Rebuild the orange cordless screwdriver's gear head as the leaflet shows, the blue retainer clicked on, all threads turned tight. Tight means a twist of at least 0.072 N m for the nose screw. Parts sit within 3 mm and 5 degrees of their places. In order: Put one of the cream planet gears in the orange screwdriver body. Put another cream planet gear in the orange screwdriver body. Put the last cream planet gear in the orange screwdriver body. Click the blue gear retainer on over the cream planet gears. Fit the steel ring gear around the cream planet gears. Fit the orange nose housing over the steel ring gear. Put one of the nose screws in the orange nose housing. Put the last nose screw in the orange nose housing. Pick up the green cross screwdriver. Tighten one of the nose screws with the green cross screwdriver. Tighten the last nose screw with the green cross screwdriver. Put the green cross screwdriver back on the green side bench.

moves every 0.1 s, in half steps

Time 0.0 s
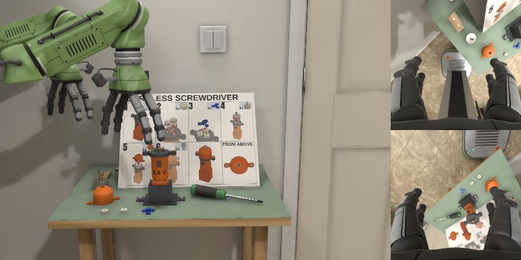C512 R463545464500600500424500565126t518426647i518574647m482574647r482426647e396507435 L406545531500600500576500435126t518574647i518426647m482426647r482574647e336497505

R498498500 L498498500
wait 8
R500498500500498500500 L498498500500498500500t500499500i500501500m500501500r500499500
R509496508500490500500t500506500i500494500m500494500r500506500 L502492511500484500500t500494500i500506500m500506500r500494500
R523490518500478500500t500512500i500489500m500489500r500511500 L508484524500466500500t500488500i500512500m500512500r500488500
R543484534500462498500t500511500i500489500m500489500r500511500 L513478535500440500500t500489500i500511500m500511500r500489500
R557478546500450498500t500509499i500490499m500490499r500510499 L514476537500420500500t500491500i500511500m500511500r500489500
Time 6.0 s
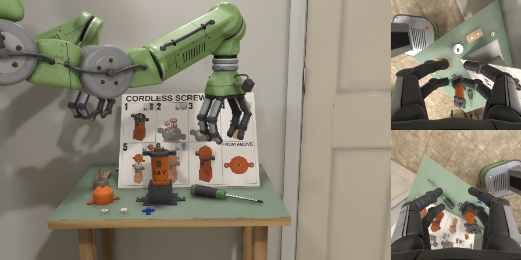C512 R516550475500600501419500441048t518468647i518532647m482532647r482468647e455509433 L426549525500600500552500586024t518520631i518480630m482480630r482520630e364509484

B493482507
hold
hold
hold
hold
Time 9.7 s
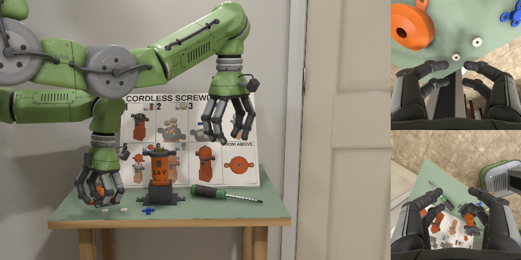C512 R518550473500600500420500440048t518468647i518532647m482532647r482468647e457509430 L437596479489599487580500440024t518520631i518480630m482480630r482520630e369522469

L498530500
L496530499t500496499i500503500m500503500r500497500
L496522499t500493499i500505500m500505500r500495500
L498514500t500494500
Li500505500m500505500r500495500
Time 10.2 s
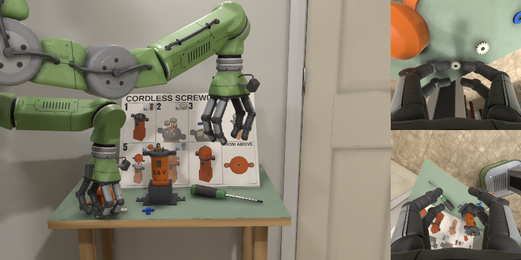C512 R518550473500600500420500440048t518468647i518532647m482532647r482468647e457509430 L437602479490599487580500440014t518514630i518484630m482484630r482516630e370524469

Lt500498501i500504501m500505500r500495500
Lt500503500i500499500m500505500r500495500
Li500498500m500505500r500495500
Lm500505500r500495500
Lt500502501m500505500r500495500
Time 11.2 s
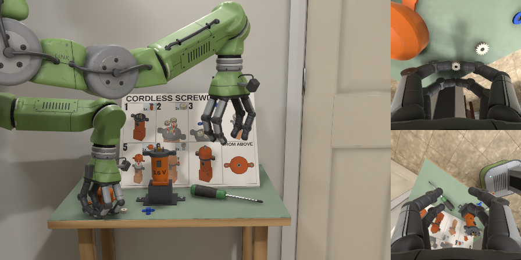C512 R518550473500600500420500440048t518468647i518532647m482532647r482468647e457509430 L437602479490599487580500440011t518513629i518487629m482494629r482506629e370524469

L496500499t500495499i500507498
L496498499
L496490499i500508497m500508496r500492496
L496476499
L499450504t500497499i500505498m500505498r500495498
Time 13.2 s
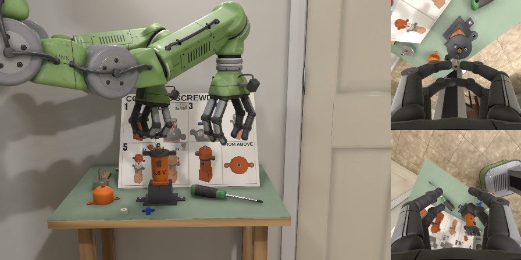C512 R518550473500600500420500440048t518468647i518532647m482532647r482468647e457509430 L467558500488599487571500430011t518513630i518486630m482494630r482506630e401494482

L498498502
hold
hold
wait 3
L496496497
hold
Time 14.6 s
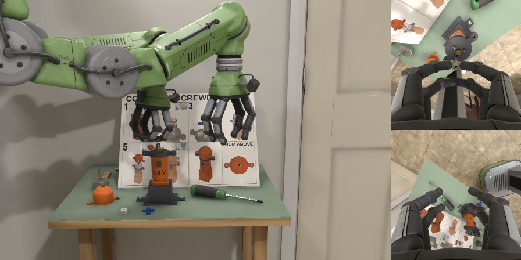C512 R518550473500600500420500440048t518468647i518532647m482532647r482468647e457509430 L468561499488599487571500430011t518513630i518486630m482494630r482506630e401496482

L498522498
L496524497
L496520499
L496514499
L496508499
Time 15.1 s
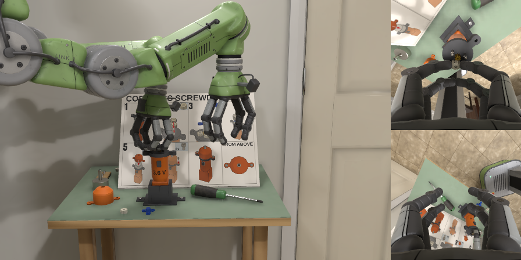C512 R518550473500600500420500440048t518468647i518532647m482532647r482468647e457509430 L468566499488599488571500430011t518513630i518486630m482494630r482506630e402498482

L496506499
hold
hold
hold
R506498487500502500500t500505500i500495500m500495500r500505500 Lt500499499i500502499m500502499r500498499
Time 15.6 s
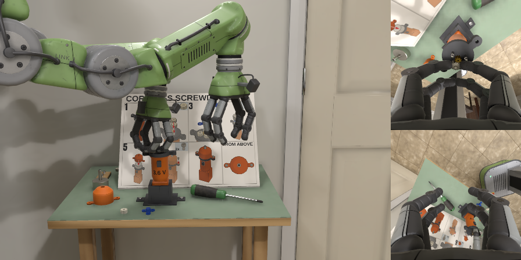C512 R518550473500600500420500440048t518468647i518532647m482532647r482468647e457509430 L468567499488599487571499430011t518513630i518486630m482494630r482506630e402499482

R515498470500506500500 L496496499t500500499i500501500m500501500r500499500
R527498450500512500500t500505500i500495500m500495500r500505500 Lt500501500i500499500m500499500r500501500
R535496437500516500500t500506499i500492498m500492498r500508498 Lt500502500i500498500m500498500r500502500
R537496437500518500500t500520493i500472490m500472490r500528490 Lt500502500i500497500m500497500r500503500
R531498448500516498500t500505498i500492498m500492498r500508498 L498496498t500503500i500497500m500497500r500503500
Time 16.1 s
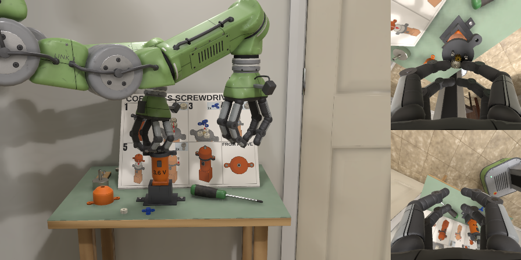C512 R526549460499600501413500450011t518485643i518512642m482512642r482488642e460508426 L468567499488599488571499430016t518516630i518484630m482491630r482509631e402499482

R520498465498512498500t500495502i500507503m500507503r500493503 L498490500t500505500i500494500m500490500r500511500
R510498477498508500500i500515505m500515505 L494482501t500503500i500496500
R502496490 L485472508i500499500m500493500
R499498496500502500500 L473468516502496500500i500501500
Ri500501500m500501500r500499500 L455476529506484501500t500501500i500501500m500497500r500502500
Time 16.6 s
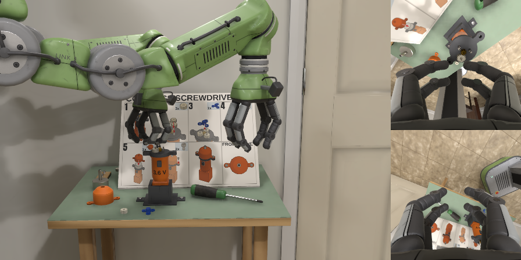C512 R529550456499600500411500455033t518476647i518524647m482524647r482476647e462508424 L465561501489599488573500432023t518520630i518480630m482482631r482519631e399498482

L439492540510466502500i500499500
L432504545516440501500i500499500
L431508547521416497500
L432512545523404496500
L432512543521402493500e437542488
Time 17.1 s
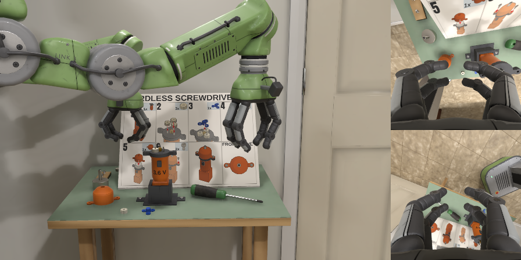C512 R529549456500600500411500455033t518476647i518524647m482524647r482476647e462508424 L448563513496600499599504491025t518520630i518480630m482480631r482520631e383508481

L434512546520402491500
L433514548520402489500
L437516548517402485500
L439518551515402480500
L442522553514404478500
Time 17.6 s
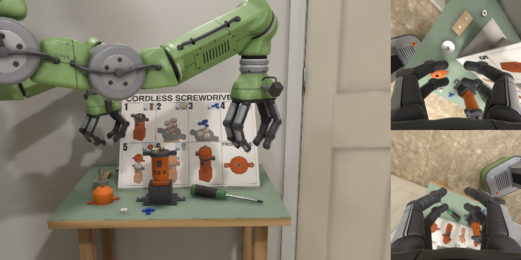C512 R529550456500600500411500455033t518476647i518524647m482524647r482476647e462508424 L432567526504599515570487570025t518520630i518480630m482480631r482520631e367519478

L446526556512404476500
L454530559511404471500
L460534560509404469500
L465536563508404465500
L473536564506404463500
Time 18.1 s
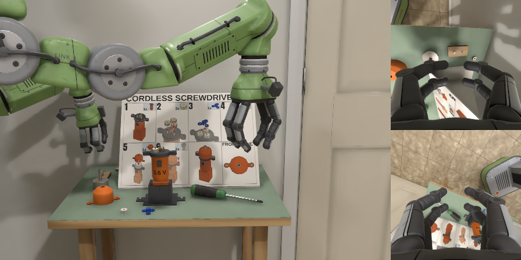C512 R529550456500600500411500455033t518476647i518524647m482524647r482476647e462508424 L422575543512595530487472595025t518520630i518480630m482480631r482520631e357529475

L483536568505406458500
L494536570503408456500
L507536568502412454500
L519532566502416454500
L530528564501434460500
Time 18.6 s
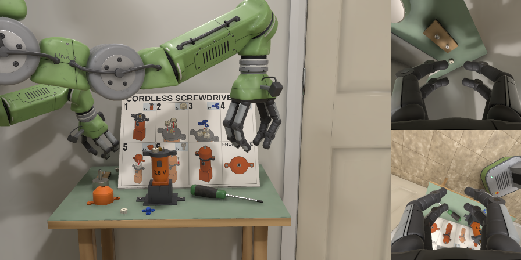C512 R529549456500600500411500455033t518476647i518524647m482524647r482476647e462508424 L424585561519588543416491554025t518520630i518480630m482480631r482520631e357533478

L538524561501454472500
L540518551501476484500
L536510538
L526506525
L518502513
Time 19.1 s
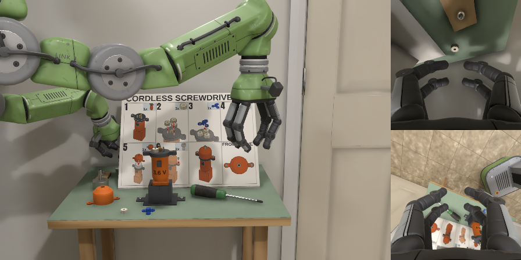C512 R529550456500600500411500455033t518476647i518524647m482524647r482476647e462508424 L433589572521586546409500541025t518520630i518480630m482480631r482520631e365531487

L509500506
L504498503
hold
hold
hold
L498512500
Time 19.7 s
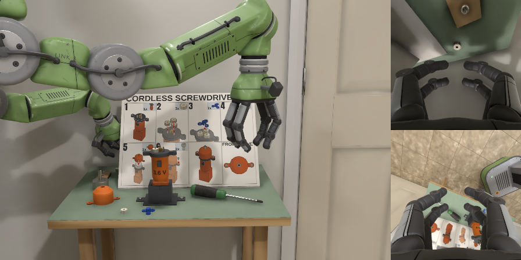C512 R529550456500600500411500455033t518476647i518524647m482524647r482476647e462508424 L434589573521586547409500541025t518520630i518480630m482480631r482520631e367530488

L496526499498500500500
L496534497
L496530499
L496532497
L498530500t500497500i500503500m500503500r500497500
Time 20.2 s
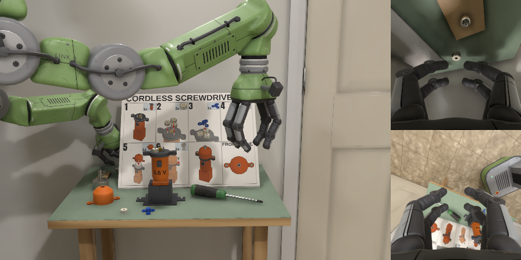C512 R529550456500600500411500455033t518476647i518524647m482524647r482476647e462508424 L434597573521586546409500541025t518520630i518480630m482480631r482520631e367530489

L498524498500502500500t500495500i500505500m500505500r500495500
L498512500t500495500m500505500r500495500
L496504499500500500500i500505500m500505500r500495500
Lt500498500i500505500m500505500r500495500
Lt500498500m500505500r500495500
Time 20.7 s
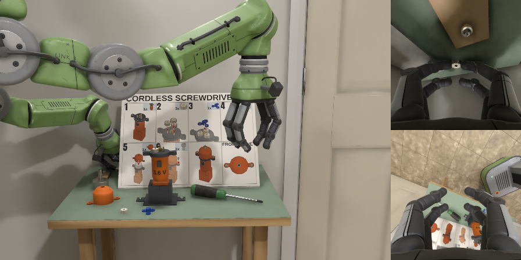C512 R529550456500600500411500455033t518476647i518524647m482524647r482476647e462508424 L434600573521586546409500542013t518515630i518486630m482486631r482513631e368530490

Lt500502500i500499500m500505500r500495500
Li500499500m500505500r500495500
Lm500505500r500495500
Lm500505500r500495500
Lt500497500i500503500m500502499r500498499
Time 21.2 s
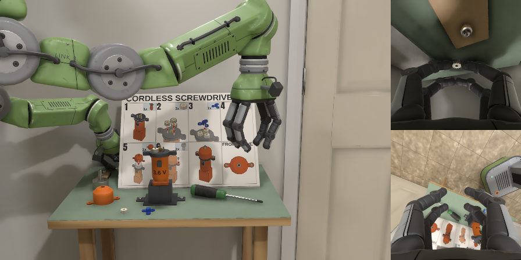C512 R529550456500600500411500455033t518476647i518524647m482524647r482476647e462508424 L434600573521587546409500542015t518516630i518486630m482493631r482507631e368530490

Lt500495499i500505498m500504497r500496497
hold
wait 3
L500500500
hold
hold
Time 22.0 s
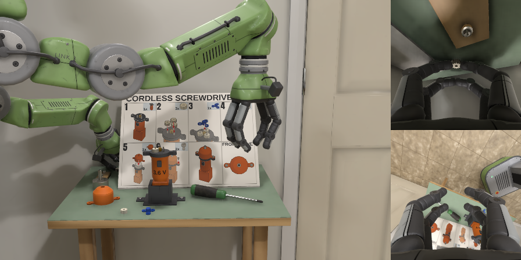C512 R529550456500600500411500455033t518476647i518524647m482524647r482476647e462508424 L434600573521587546409500542011t518514630i518487630m482494630r482506630e368530490

Lt500497499i500505498m500504498r500496498
Lt500496499i500506498m500505498r500495498
Li500507497m500506497r500494497
L498490498t500495498i500508496m500507496r500493496
L495478495i500509496m500508496
L480466487i500507497m500506496
L463460469t500497499i500505498m500504498r500496498
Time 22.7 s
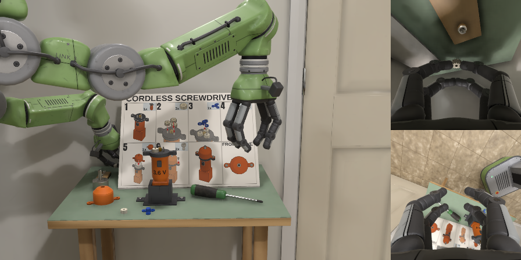C512 R529550456500600500411500455033t518476647i518524647m482524647r482476647e462508424 L432596572521586546409500542010t518514630i518488630m482494630r482506630e366531488

L454452438i500504498m500503498
L454444411500498500500i500505498m500504498
L464438399500496500500t500496497i500506497m500505497r500495497
L479434397500494500500t500495497i500507496m500506496r500494496
L507434400500492502500i500508496m500507496r500493496
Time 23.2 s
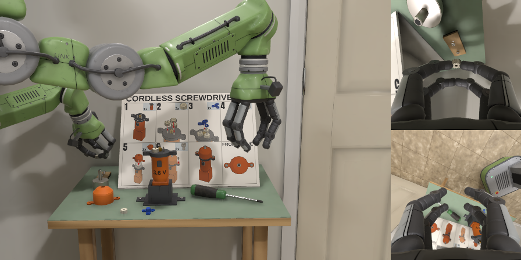C512 R529549455500600500411500455033t518476647i518524647m482524647r482476647e462508424 L423580548520586547408500539010t518513630i518487630m482494630r482505630e352535471

L536436405498492502500t500495497i500509496m500508496
L567444416498494500500
L589452428498494500500
L602456436500494500500t500495498i500507497m500506497
L603458440500494500500t500497499i500504498m500504498r500496498
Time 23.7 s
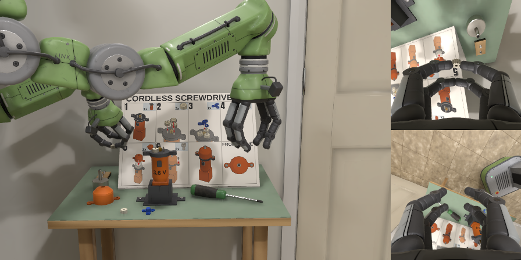C512 R529550456500600500411500455033t518476647i518524647m482524647r482476647e462508424 L443567528516586548406500533010t518514630i518488631m482494630r482506630e361532470

L603458440498494500500t500498499m500503498r500497498
L603458442498494500500
L596462447500494500500t500497498
L583466453500494498500r500496498
L565472462498496498500t500496498i500505498m500504498
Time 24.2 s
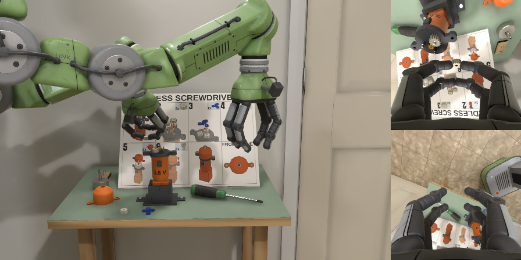C512 R529550456500600500411500455033t518476647i518524647m482524647r482476647e462508424 L468558515513586549404499527011t518514630i518487631m482494630r482506630e384523470

L547480471498496498500t500497498
L529486483500496498500i500504498m500503498r500497498
L518490489t500497499
L509494493
L503496496498500500500
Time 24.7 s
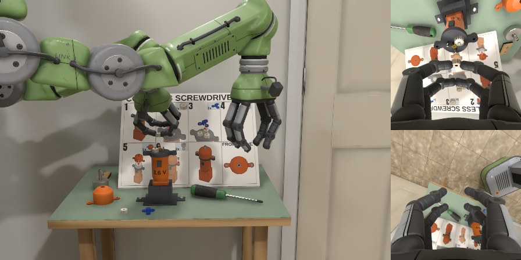C512 R529550456500600500411500455033t518476647i518524647m482524647r482476647e462508424 L475556511513586549403500525011t518514631i518487631m482494630r482506630e392518469

hold
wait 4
L496498499
hold
hold
L497508504
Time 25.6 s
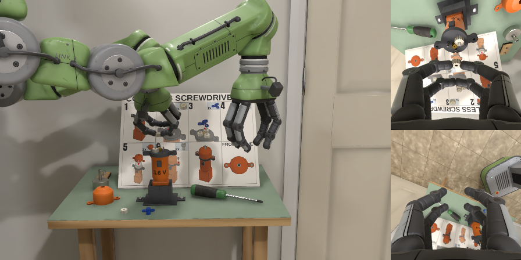C512 R529550456500600500411500455033t518476647i518524647m482524647r482476647e462508424 L475555511512587548403500525011t518514631i518487631m482494630r482506630e392517469

L497518504500498500500
L497522504
L497522504
L497522504
L496524499
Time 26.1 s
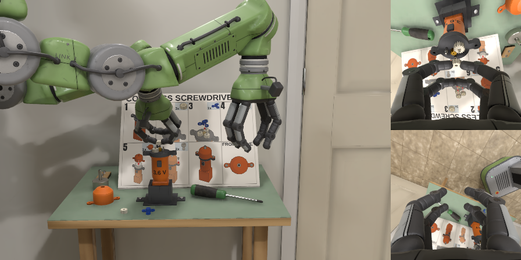C512 R529550456500600500411500455033t518476647i518524647m482524647r482476647e462508424 L475562512512587548403500524011t518514631i518487631m482494630r482506630e392519470

L498520500
L496516499
L496510499
L496504499
L498500500
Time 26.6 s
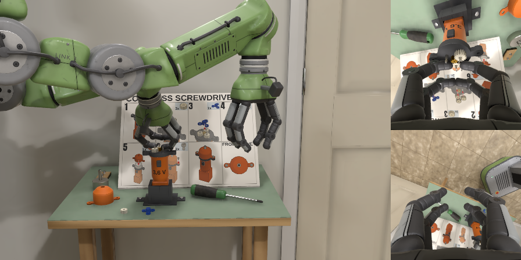C512 R529550456500600500411500455033t518476647i518524647m482524647r482476647e462508424 L475565512512587548403500524011t518514631i518487631m482494630r482506630e391520470

hold
hold
Lt500498499i500503499m500502499r500497499
Lt500499500i500501500m500501500r500499500
Lt500501500i500499500m500499500r500501500
Lt500502500m500499500r500501500
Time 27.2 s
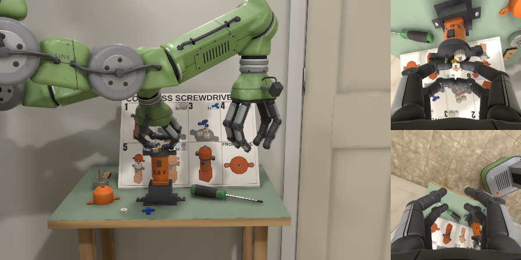C512 R529550456500600500411500455033t518476647i518524647m482524647r482476647e462508424 L475565512512587548403500524013t518514631i518486631m482493630r482507631e391520470

Lt500502500i500498500m500498500r500502500
L496496499t500503500i500498500m500497500r500503500
L496490499t500505500i500494500m500493500r500507500
L496482497i500493500m500490500r500511500
L492472488t500502500i500496500r500509500
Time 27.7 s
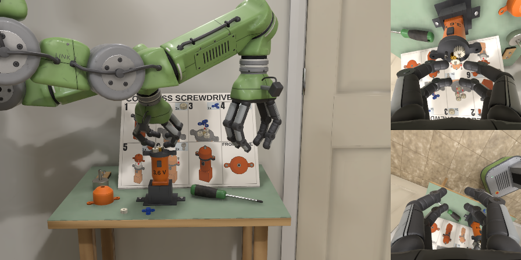C512 R529550456500600500411500455033t518476647i518524647m482524647r482476647e462508424 L475563512512587548403500524025t518520631i518479631m482484630r482516630e391519470

L486468473t500498500i500501500m500496500r500504500
L474482447498510502500t500501500i500501500m500497500r500503500
L463506427495520507500t500501500
L456526422492536513500
L458538426488550514500
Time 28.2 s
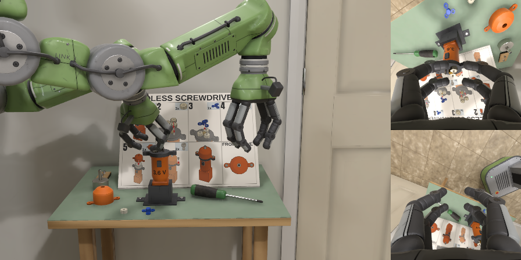C512 R529550456500600500411500455033t518476647i518524647m482524647r482476647e462508424 L467563496516589542409496542024t518520631i518480631m482480630r482520631e384523465

L460556439486558514500
L461570453486560512500
L463580467488560510500
L467582478489560506500
L472574487489560504500
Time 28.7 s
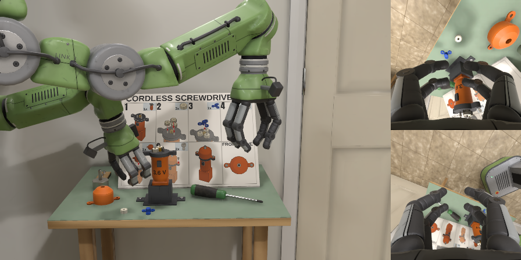C512 R529550456500600500411500455033t518476647i518524647m482524647r482476647e462508424 L459582486524595521445496583024t518520631i518480631m482480630r482520631e368531464

L479556492492558501500
L485536495494548499500
L490522498496532499500
L494510499496516499500
L496504499
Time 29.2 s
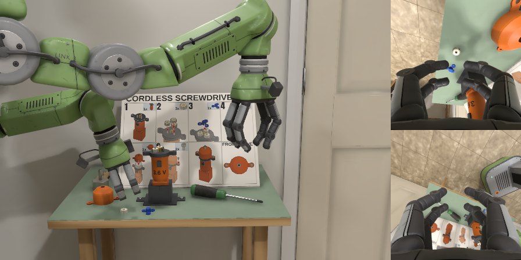C512 R529550456500600500411500455033t518476647i518524647m482524647r482476647e462508424 L456590484528596508473500596024t518520631i518480631m482480630r482520631e362534466

hold
hold
hold
L498512500
L500524500
L500532500
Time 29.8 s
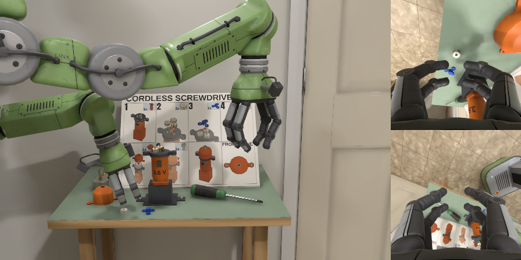C512 R529550456500600500411500455033t518476647i518524647m482524647r482476647e462508424 L456593484528596508473500596024t518520631i518480631m482480630r482520631e362534466

L500532500
L498532500
L498530500t500496500i500503500m500503500r500497500
L498522502t500494500i500505500m500505500r500495500
L496512499i500505500m500505500r500495500
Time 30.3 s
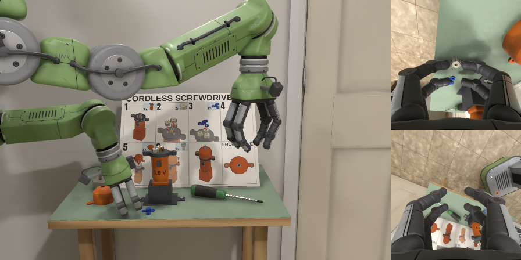C512 R529550456500600500411500455033t518476647i518524647m482524647r482476647e462508424 L457601485528596508473500596017t518516631i518483631m482483631r482517631e363535466

L496506499t500497500i500506500m500505500r500495500
Lt500497500i500505500m500505500r500495500
Lt500502500i500501500m500505500r500495500
Li500499500m500505500r500495500
Lm500505500r500495500
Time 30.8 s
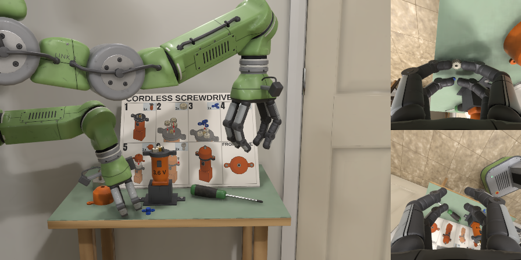C512 R529550456500600500411500455033t518476647i518524647m482524647r482476647e462508424 L457601484528596508473500596014t518516630i518486630m482491631r482510631e363535466

Lm500505500r500495500
Lt500499500i500501500m500501500r500499500
Lt500497500i500504499m500502498r500498498
Lt500495498i500507497m500505496r500495496
Lt500495497i500508496m500507495r500493495
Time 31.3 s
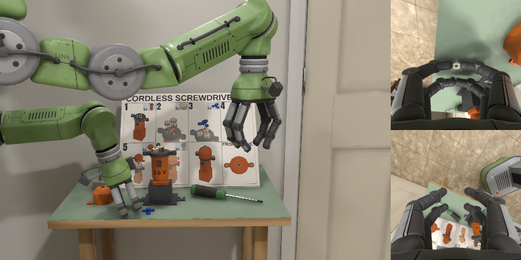C512 R529550456500600500411500455033t518476647i518524647m482524647r482476647e462508424 L456601485528596508473500596011t518514630i518487630m482494629r482506629e363535466

hold
Lt500496499i500506498m500504498r500496498
L498496500t500498500i500503499m500502499r500498499
L498486500
L498474500500502500500i500504499
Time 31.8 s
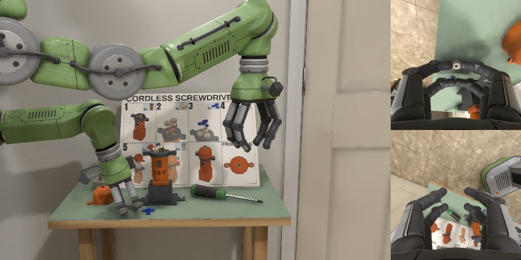C512 R529550456500600500411500455033t518476647i518524647m482524647r482476647e462508424 L456600485528596508473500596011t518514630i518487630m482494629r482506629e363535466

L498452500500508500500
L498430500500514500500r500497499
L500410500502522502500t500497499i500505498m500503499
L502402502502532502500i500505497r500496498
L511400508500536502500t500496498i500506497m500505498r500495498
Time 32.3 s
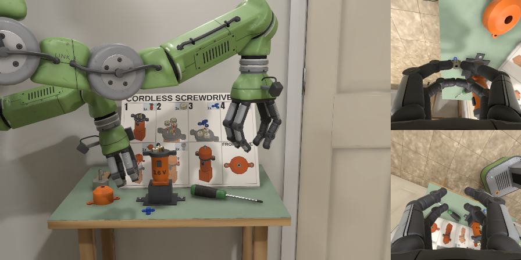C512 R529550456500600500411500455033t518476647i518524647m482524647r482476647e462508424 L457580485529596503492499600011t518514631i518487630m482494629r482506629e364532467

L522402516500538502500t500495497i500507496r500495497
L538412527500538502500m500506497r500494497
L555426537500538502500t500495497i500508495m500507496r500493496
L567442546500536502500t500496498i500507496m500506497r500494497
L571456548500536500500t500497499i500504498m500503499r500497499
